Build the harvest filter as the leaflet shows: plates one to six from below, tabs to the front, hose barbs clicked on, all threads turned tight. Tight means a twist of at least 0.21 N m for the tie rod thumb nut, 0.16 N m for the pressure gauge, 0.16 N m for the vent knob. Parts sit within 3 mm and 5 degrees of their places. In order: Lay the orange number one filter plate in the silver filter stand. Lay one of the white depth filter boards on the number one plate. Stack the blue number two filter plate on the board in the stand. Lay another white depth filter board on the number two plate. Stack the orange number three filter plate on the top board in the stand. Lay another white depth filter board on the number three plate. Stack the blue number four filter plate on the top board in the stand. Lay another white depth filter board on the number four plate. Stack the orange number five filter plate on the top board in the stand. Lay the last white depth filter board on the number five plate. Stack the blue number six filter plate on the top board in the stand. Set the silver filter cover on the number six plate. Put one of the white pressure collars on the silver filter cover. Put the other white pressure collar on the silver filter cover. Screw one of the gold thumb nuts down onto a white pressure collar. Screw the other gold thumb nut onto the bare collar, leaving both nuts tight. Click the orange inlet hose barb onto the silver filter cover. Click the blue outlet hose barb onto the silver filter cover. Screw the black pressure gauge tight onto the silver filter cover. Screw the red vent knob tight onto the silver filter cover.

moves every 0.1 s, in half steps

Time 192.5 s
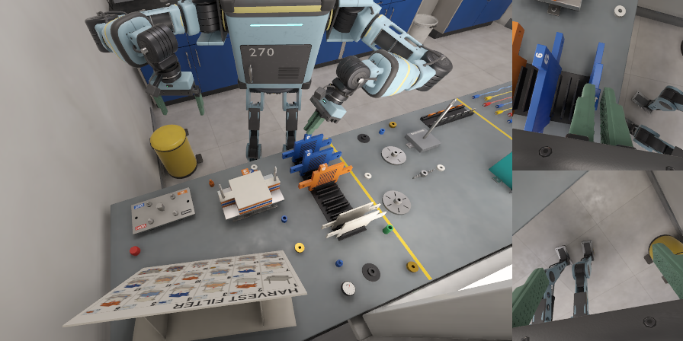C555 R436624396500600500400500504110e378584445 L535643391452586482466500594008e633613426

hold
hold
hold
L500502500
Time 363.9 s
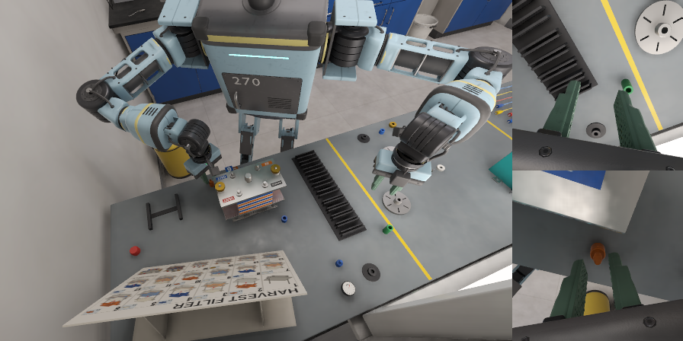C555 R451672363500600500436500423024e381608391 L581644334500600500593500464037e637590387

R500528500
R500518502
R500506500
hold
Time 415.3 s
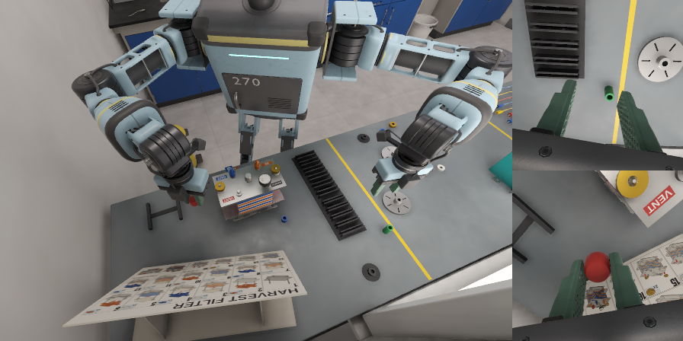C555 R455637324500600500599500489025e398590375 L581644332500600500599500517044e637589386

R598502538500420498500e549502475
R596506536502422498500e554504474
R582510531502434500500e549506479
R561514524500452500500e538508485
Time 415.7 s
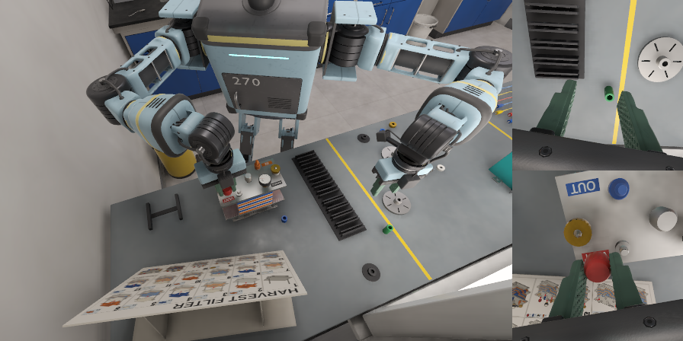C555 R476638332500600501589500545025e409591370 L581644332500600500599500517044e636589386

R535514514500470498500e521508492 L500500500
R513510506
R502502502500498500500
hold
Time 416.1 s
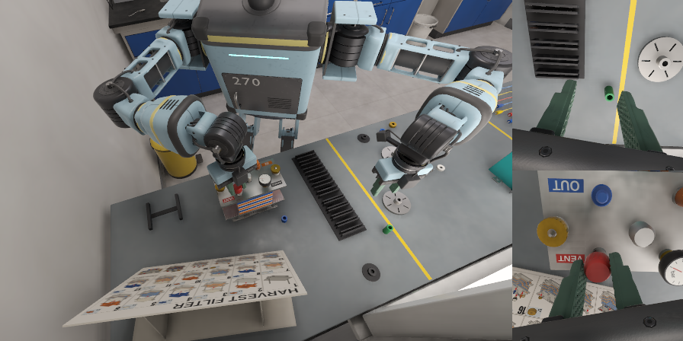C555 R480640334500600501582499557025e412592369 L581644332500600500599500517044e637589386

hold
R502504500
R502508500
R502512500
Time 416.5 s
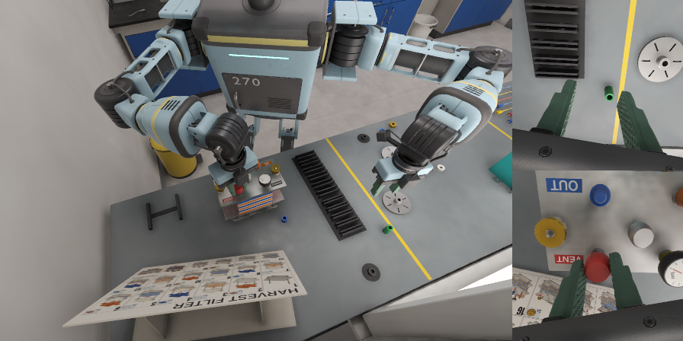C555 R481641334500600500582500557025e412592369 L581644332500600500599500517044e637589386

R502512498
R500512500
R500512500
hold
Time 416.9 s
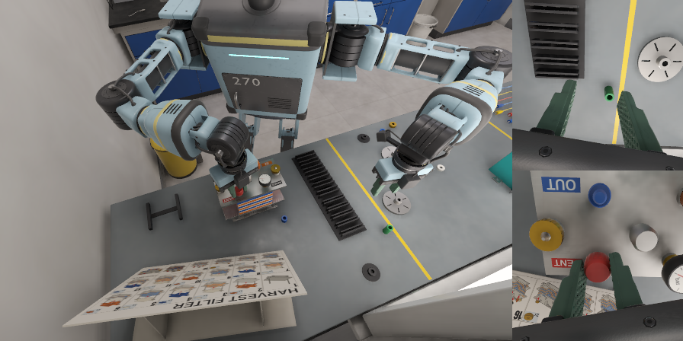C555 R481643334500600500582500557025e412593369 L581644332500600500599500517044e637589386

hold
hold
R500504500500546500500
R500504500498594500500
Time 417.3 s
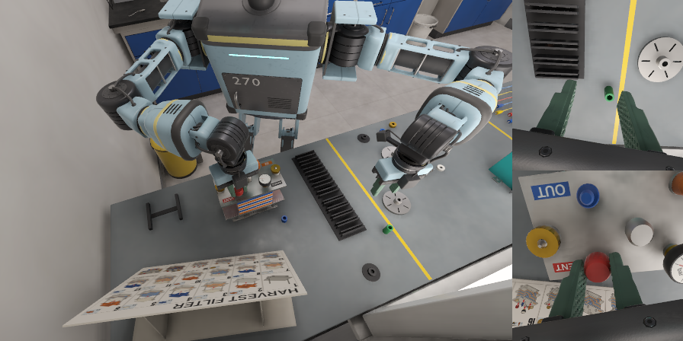C555 R481643334500600500593500536025e412594369 L581644332500600500599500517044e637589386

R500506500500610500500e498502500
R500506500500612500500
R500506500500612500500
R500506500500612500500
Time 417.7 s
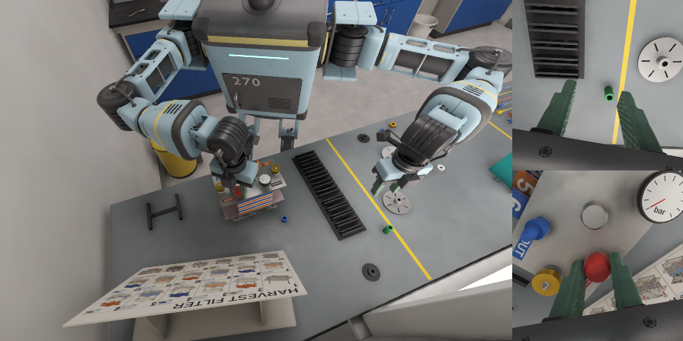C555 R481643334500600500589500455025e412594369 L581644332500600500599500517044e637589386

R500506500500612500500e500502500
R500506500500612500500
R500506500500614500500
R500506500500614500500
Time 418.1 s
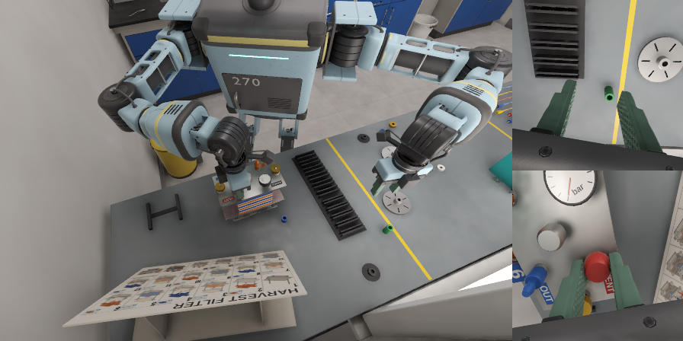C555 R481644334499600500525500403025e412595369 L581644332500600500599500517044e637589386

R500506498500612500500e500504500
R502506498498612498500
R500506498498612500500
R500504498500612500500
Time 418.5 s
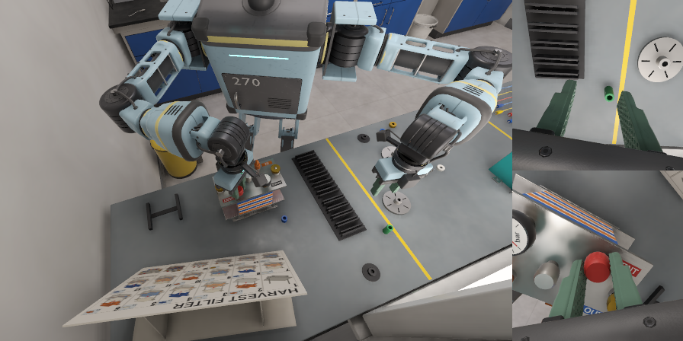C555 R481644334499600500445500417025e413596369 L581644332500600500599500517044e637589386

R500504498500612500500e500506502
R500504498498612500500
R500504498498612500500
R500504498500612500500e500506500
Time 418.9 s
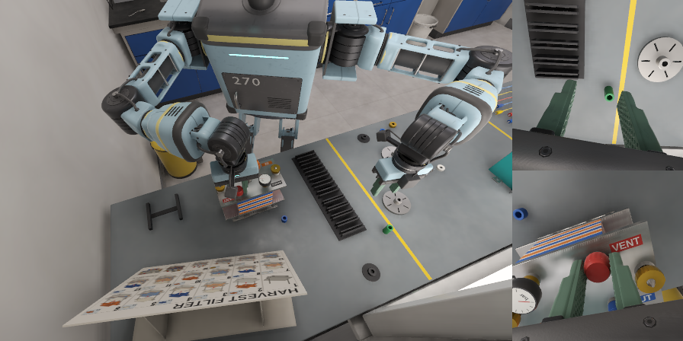C555 R481644334499600500401499486025e413598369 L581644332500600500599500517044e637589386

R500504498500614500500
R500504498498614500500
R500504498498612500500e498508502
R500504498498612500500
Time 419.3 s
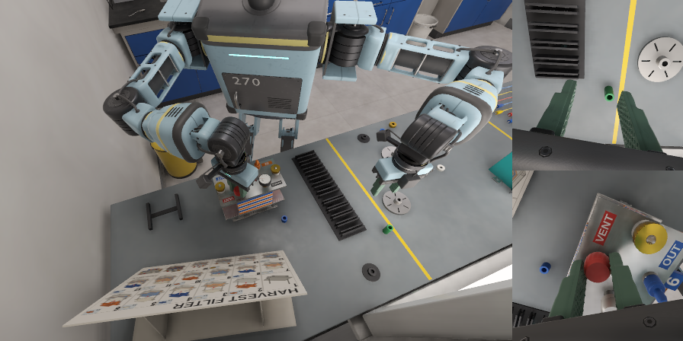C555 R481644334499600500424499565025e413599369 L581644332500600500599500517044e637589386

R500504498500612500500
R500504498500612500500e496510503
R500504498498612500500
R500504498498604500500
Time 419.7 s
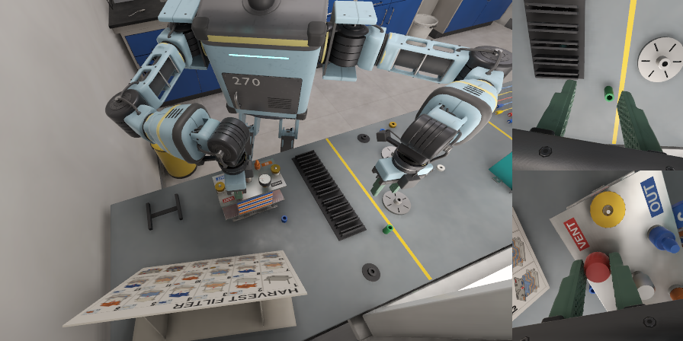C555 R481644334499600501497499600025e414601369 L581644332500600500599500517044e637589386

R500504500498566500500
hold
hold
hold
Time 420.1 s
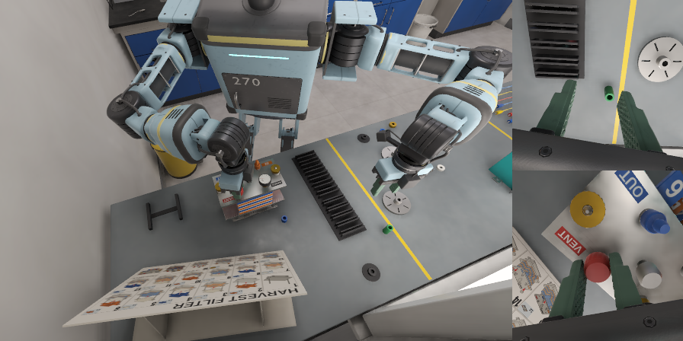C555 R481644334499600500516500599025e414602369 L581644332500600500599500517044e637589386

R500502500500454500510e496492501
R500500500500406500509
R500498500500390500500
R500498498500390498500
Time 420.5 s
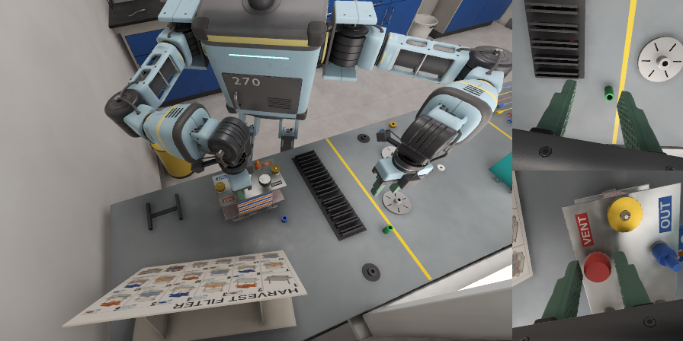C555 R481644334499600500452500588034e414601369 L581644332500600500599500517044e637589386

R500500498500388498500e496488499
R500500500500388500500
R500500500500390500500
R500500500500390500500
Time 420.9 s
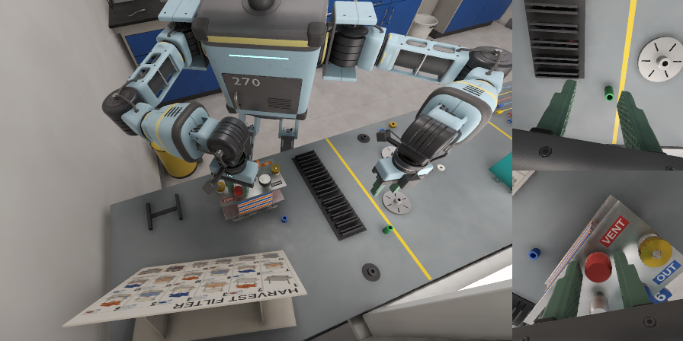C555 R481644334500600500403500523034e413599369 L581644332500600500599500517044e637589386

R500500500500390500500e498490500
R500500500500388500500
R500500500500388500500
R500500500500390500500
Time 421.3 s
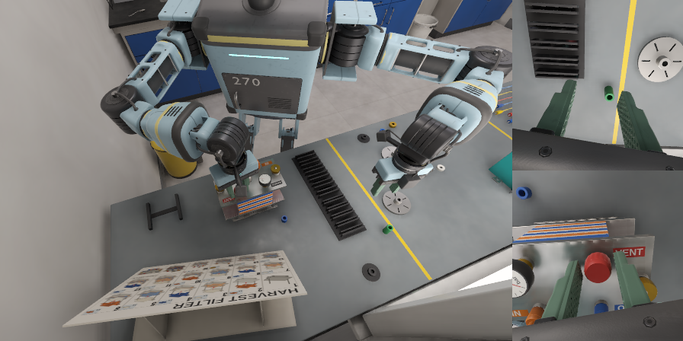C555 R481644334500600500419500442034e413598369 L581644332500600500599500517044e637589386

R500500500500390500500e498490500
R498500500500388502500
R500500500500388500500
R500502500500390500500
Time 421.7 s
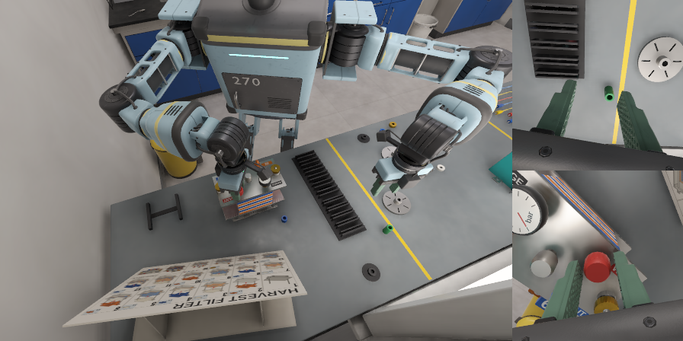C555 R481644334500600500490500401034e413596369 L581644332500600500599500517044e637589386

R500500500500390500500
R500500500500388500500e496490501
R500500500500388500500
R500500500500390500500
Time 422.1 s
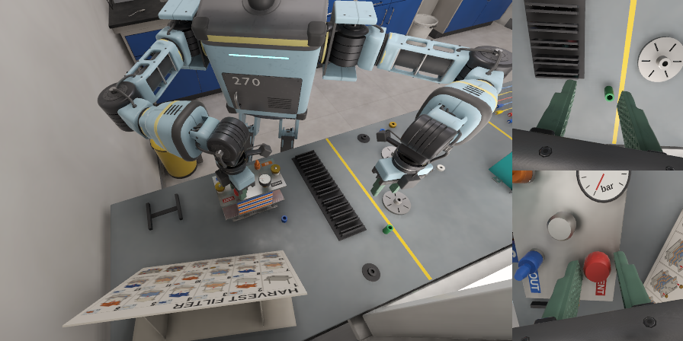C555 R481644334500600500568500426034e412595369 L581644332500600500599500517044e636589386

R500500500500390500500
R500500500500390500500
R500500500500388500500e498490500
R500500500500388500500
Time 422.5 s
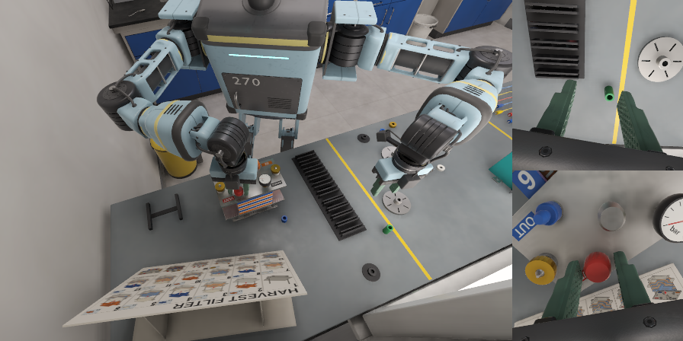C555 R481644334500600500600500502034e412594369 L581644332500600500599500517044e637589386

R500498500500390500500
R500500500500398500500
R500500500500436500500
R500500500500478500500
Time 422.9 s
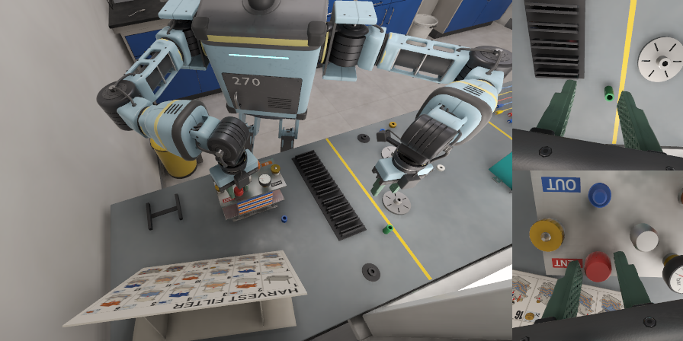C555 R481644334499600500582500558034e412594369 L581644332500600500599500517044e637589386

hold
R500500500500500500500
hold
R500500500500500500466
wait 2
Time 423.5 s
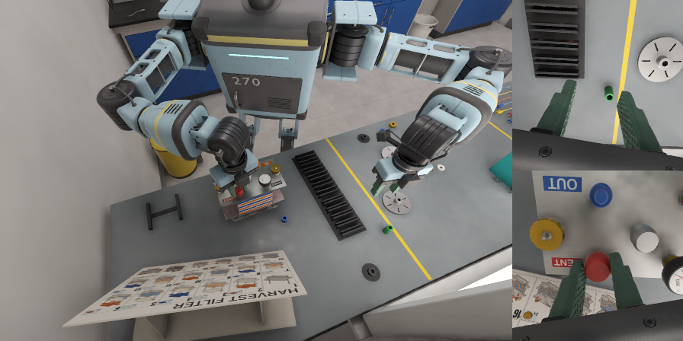C555 R481643334500600500581500558025e412594369 L581644332500600500599500517044e637589386

hold
R500500500500508500500
R500500500500548500500e498496500
R500500500500588500500
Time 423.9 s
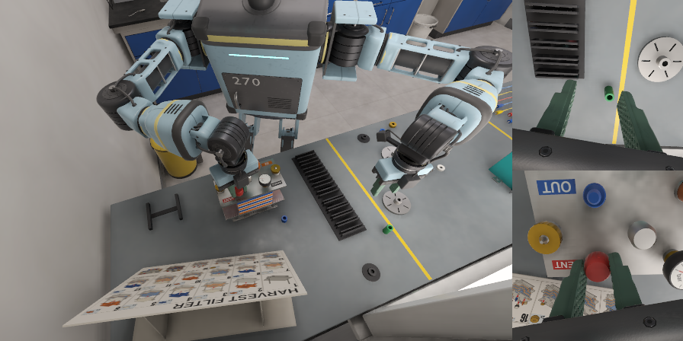C555 R481644334500600500589500545024e412594369 L581644332500600500599500517044e637589386

R500502500500606500500
R500502500500610500500
R500502500500612500500e498500500
R500502500498612500500
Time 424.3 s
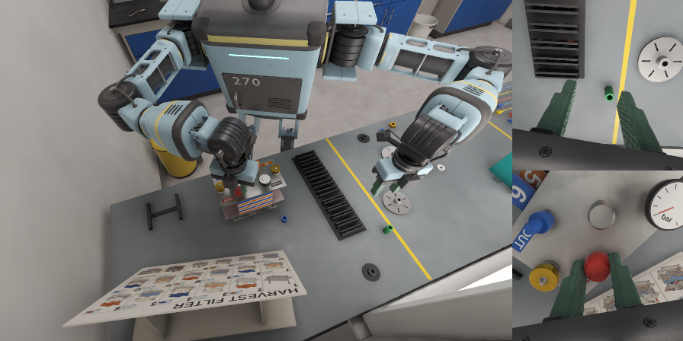C555 R481644334499600501594501465024e413594369 L581644332500600500599500517044e637589386

R500502500498612500500
R500502500500610498500
R500502500500610498500e498502500
R500502500498612500500
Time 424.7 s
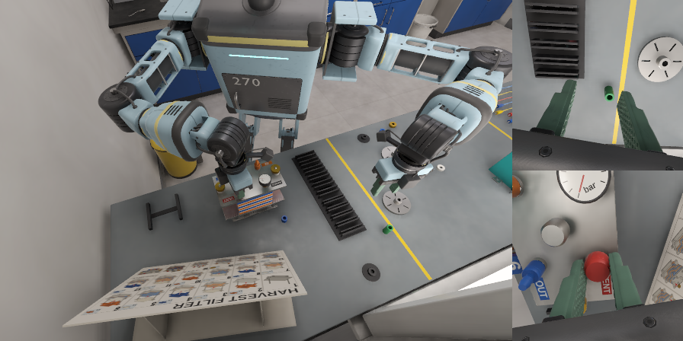C555 R481644334500600500536501407024e413595369 L581644332500600500599500517044e637589386

R500502500498612500500
R500500500500610498500
R500500500500610498500e502504500
R500500500498612500500
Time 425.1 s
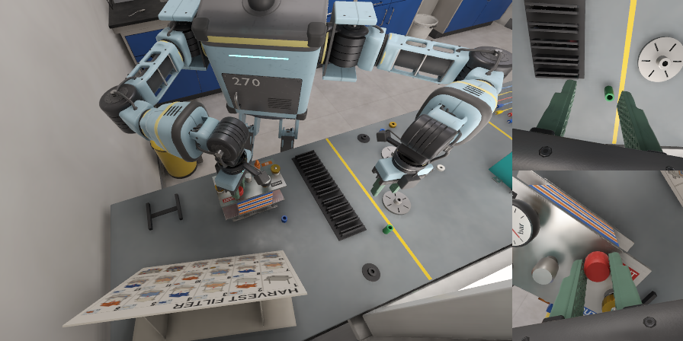C555 R481644334500600500454500411024e413597369 L581644332500600500599500517044e637589386

R500502498498612500500
R500502498500610500500e500504500
R500502498500610500500
R500502498498612500500
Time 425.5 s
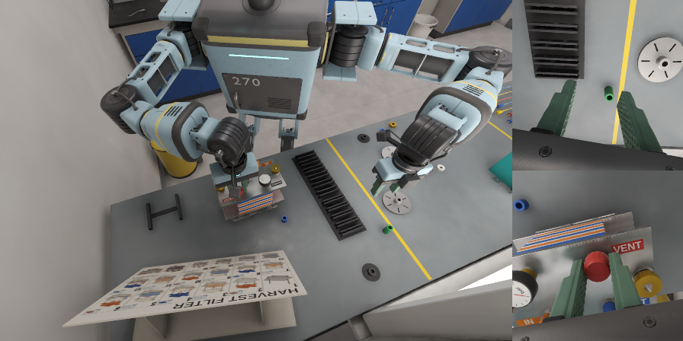C555 R481644334500600500403500475024e413598369 L581644332500600500599500517044e637589386

R500502498498612500500
R500502498500612500500e498504502
R500502498500612500500
R500502498498610500500
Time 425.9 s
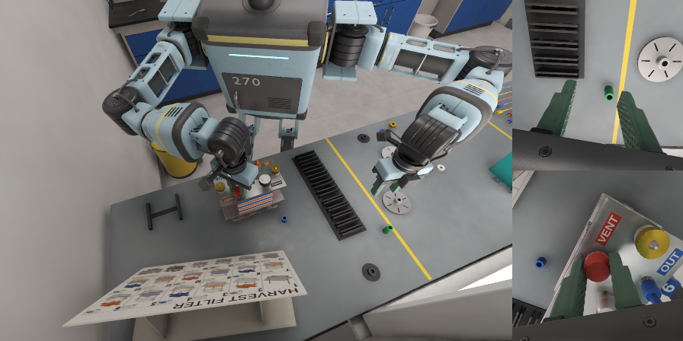C555 R481644334500600500418500557024e413599369 L581644332500600500599500517044e637589386

R500502498498610500500
R500502498500612500500e500506500
R500502498500612500500
R500502500498602500500
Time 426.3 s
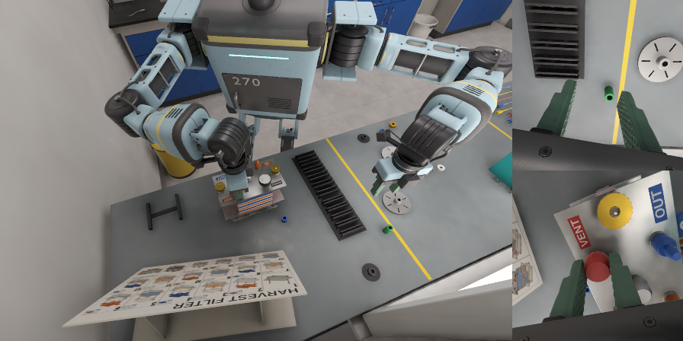C555 R481644334500600501488499599024e414601369 L581644332500600500599500517044e637589386

R500502500498564500500
hold
hold
hold
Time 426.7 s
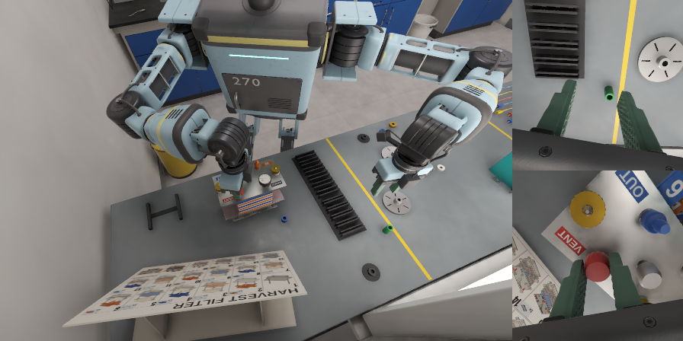C555 R481644334500600500516500599024e414602369 L581644332500600500599500517044e637589386

R500500500500454500510
R500500500500406500509e496488501
R500500500498390500500
R500500498498390500500
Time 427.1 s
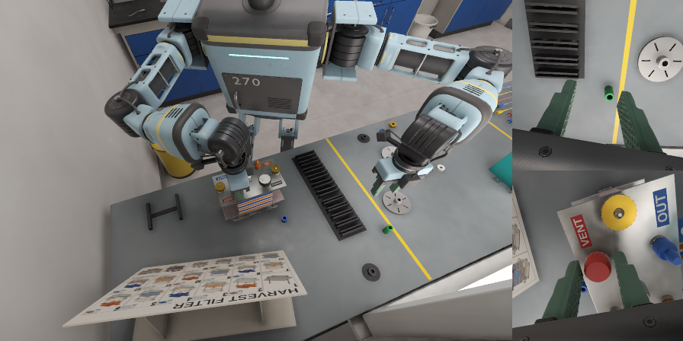C555 R481644334499600500462500592033e413600369 L581644332500600500599500517044e637589386

R500502500500388500500
R500500500502388500500e496488499
R500500500502390500500
R500498498500390500500
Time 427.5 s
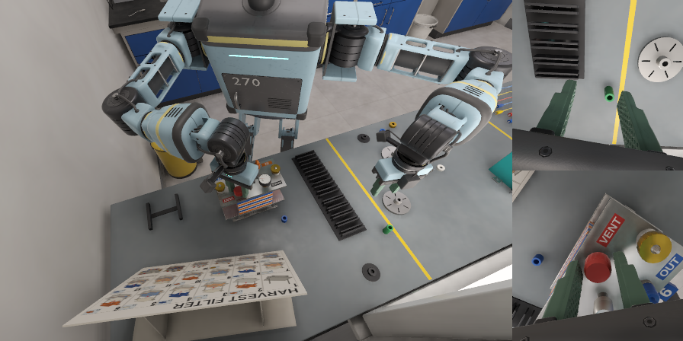C555 R481644334500600500405500533033e413599369 L581644332500600500599500517044e637589386

R500498500500388500500
R500500500500388500500e498490500
R500502500500390500500
R500500500500390500500
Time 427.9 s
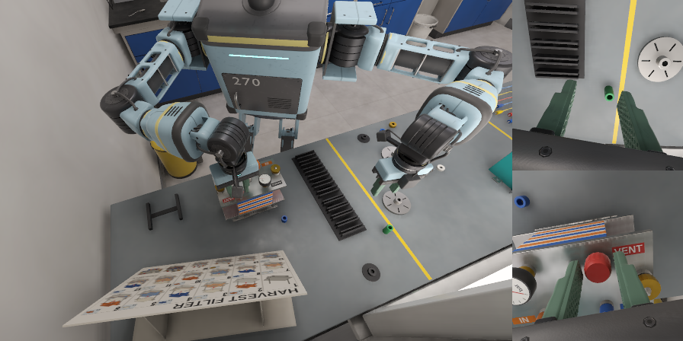C555 R481644334500600500413500451033e413597369 L581644332500600500599500517044e637589386

R500500500500388500500
R500500500500388500500e498490500
R500500500500390500500
R500500500500390500500
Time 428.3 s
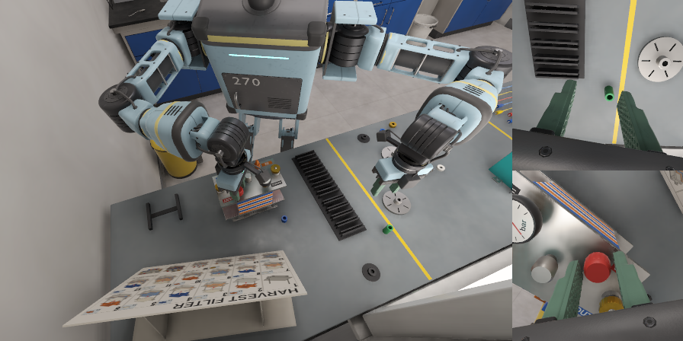C555 R481644334500600500479500402033e413596369 L581644332500600500599500517044e637589386

R500500500500388500500
R500500500500388500500
R500500500500390500500e500490500
R500500500500390500500
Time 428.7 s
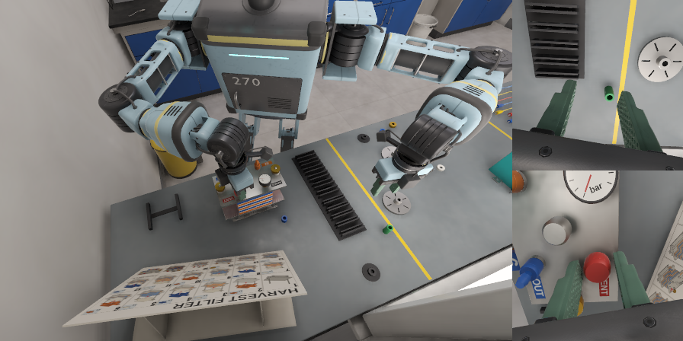C555 R481644334500600500560500420033e413595369 L581644332500600500599500517044e637589386

R500500500498390500500
R500502500500388500500
R498500500500388500500
R500500500500390500500e500490498
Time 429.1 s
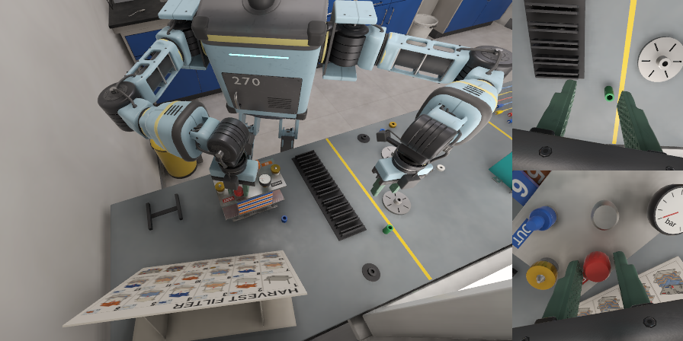C555 R481644334500600500600500491033e412595369 L581644332500600500599500517044e637589386

R500500500500390500500
R500498500500396500500
R500498500500436500500
R500500500500478500500
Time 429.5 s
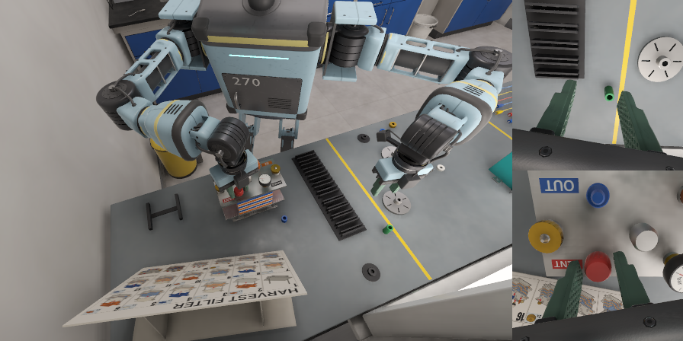C555 R481644334500600500582500557033e412594369 L581644332500600500599500517044e637589386

hold
hold
R500500500500500500466
hold
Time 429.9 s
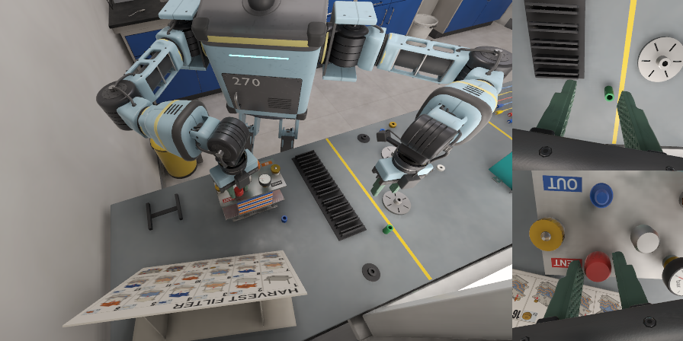C555 R481644334500600500581500559025e412594369 L581644332500600500599500517044e637589386

hold
hold
R500500500500508500500
R500500500500548500500
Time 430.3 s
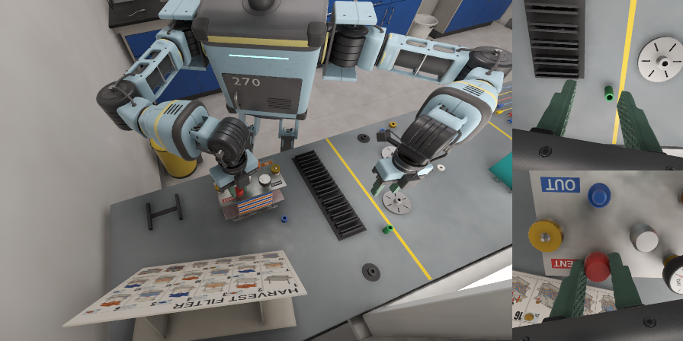C555 R481644334500600500585500553025e412594369 L581644332500600500599500517044e637589386

R500502500500590500500e500500500
R500502500500608500500
R500502500500610500500
R500502500498610500500
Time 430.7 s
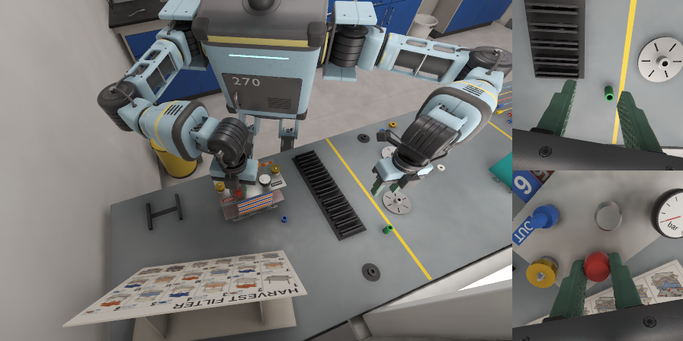C555 R481644334500600500597500475025e413595369 L581644332500600500599500517044e637589386

R500502500498610500500e498500500
R500502500500612500500
R500502500500612498500
R500502500498612498500e498504502
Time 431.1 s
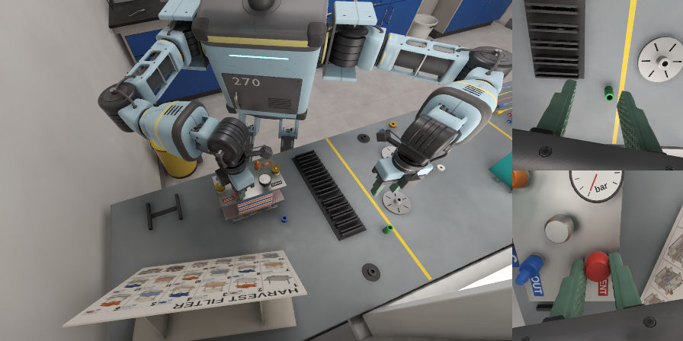C555 R481644334500600500545500411025e412595369 L581644332500600500599500517044e637589386

R500502500500610500500
R500502500500610500500
R500502500498612500500e500504500
R500502500500612500500
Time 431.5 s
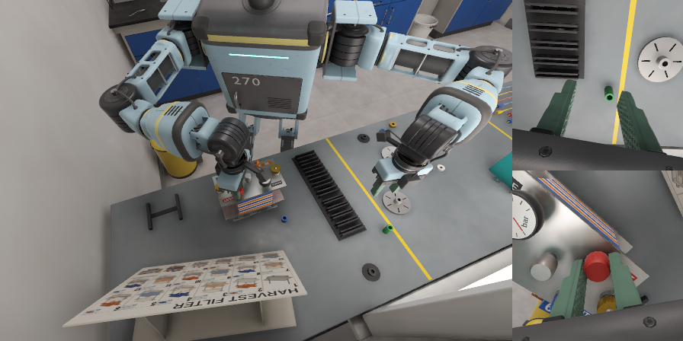C555 R481644334500600500463500407024e413596369 L581644332500600500599500517044e637589386

R500502500500610500500
R500502498498610500500e500504500
R500502498498612500500
R500502498498612500500
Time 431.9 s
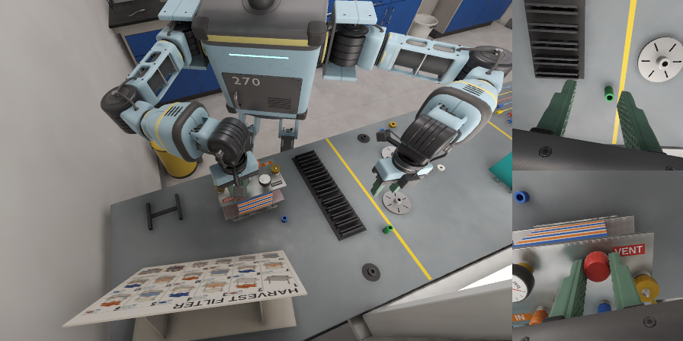C555 R481644334500600500406500466024e413597369 L581644332500600500599500517044e637589386

R500502498500612500500e500504500
R500502498500612500500
R500502498498612500500
R500502498498610500500
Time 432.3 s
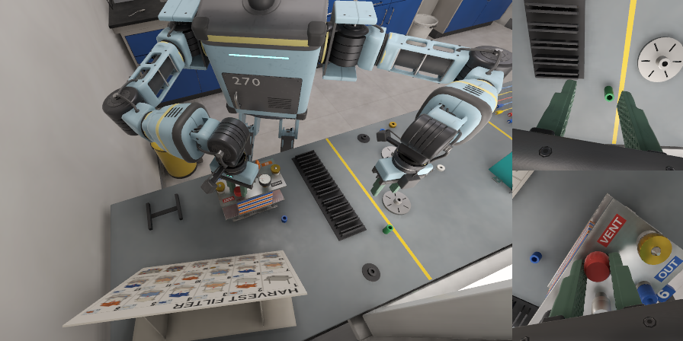C555 R481644334500600500412500548024e413599369 L581644332500600500599500517044e637589386

R500502498498610500500e500506500
R500502498500612500500
R500502498500612500500
R500502498498610500500e500506502
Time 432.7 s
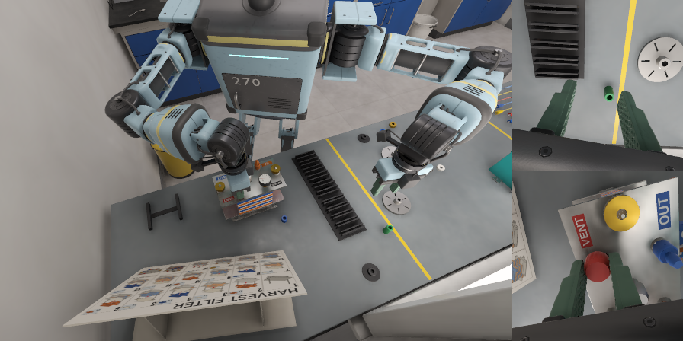C555 R481644334500600501477499597024e413601369 L581644332500600500599500517044e637589386

R500502500498602500500
R500502500498564500500
R500500500498524500500
hold
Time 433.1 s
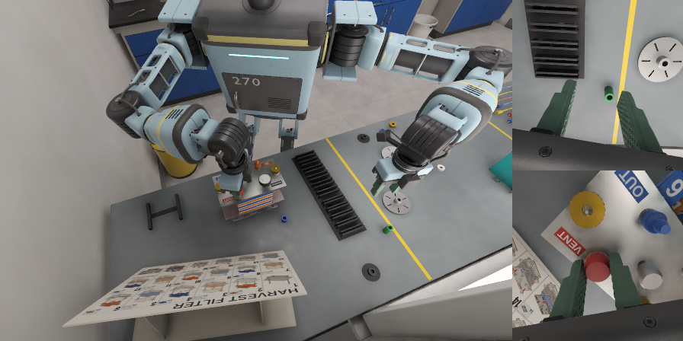C555 R481644334500600500517500599024e414602369 L581644332500600500599500517044e637589386

hold
R500500500500452500510
R500500500500404500509
R500500500498388500500e496486499
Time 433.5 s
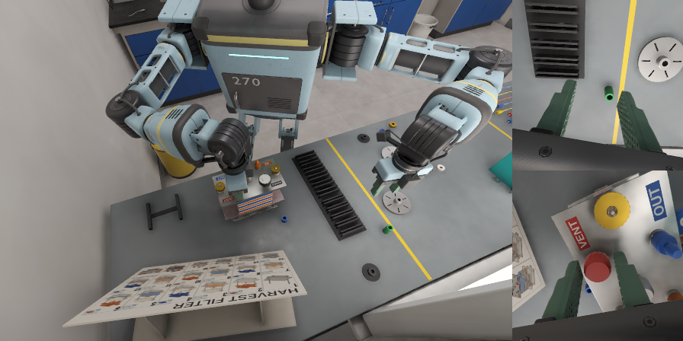C555 R481644334500600500471500596033e414602369 L581644332500600500599500517044e637589386

R500500498498388500500
R500500498500388500500
R500500500502388500500
R500500500500386500500e498488500
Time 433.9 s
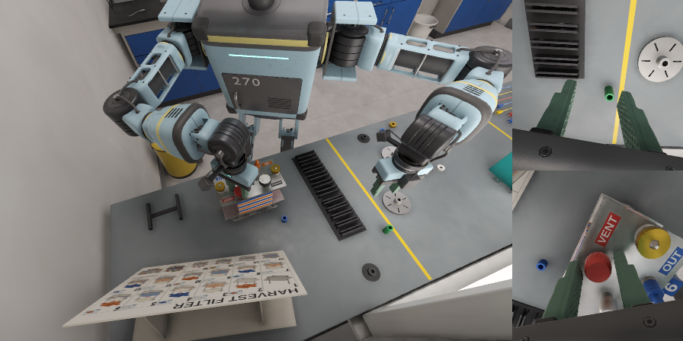C555 R481644334500600500409500541033e413600369 L581644332500600500599500517044e637589386

R500500500500386500500
R500500500500388500500
R500502500500388500500
R500500500500388500500
